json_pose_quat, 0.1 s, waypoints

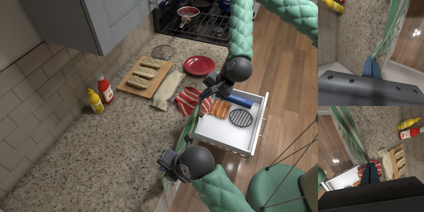R 706 -98 693, 54 -15 -83, 73 -40 55, 2. L 856 233 691, 48 -28 -83, -76 35 -55, 2. Base. Camera 796 518 1366, 11 -64 -76, -99 -7 -8
{"right": {"position": [0.706, -0.098, 0.693], "rotation": [0.215, 0.814, 0.503, 0.196], "gripper": 0.002}, "left": {"position": [0.856, 0.233, 0.691], "rotation": [0.133, -0.511, 0.810, -0.255], "gripper": 0.002}, "base": [0.000, 0.000, 0.000]}

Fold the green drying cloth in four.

{"right": {"position": [0.716, -0.107, 0.653], "rotation": [0.170, 0.823, 0.515, 0.168], "gripper": 0.000}, "left": {"position": [0.866, 0.233, 0.651], "rotation": [0.108, -0.518, 0.821, -0.213], "gripper": 0.001}, "base": [0.000, 0.000, 0.001]}
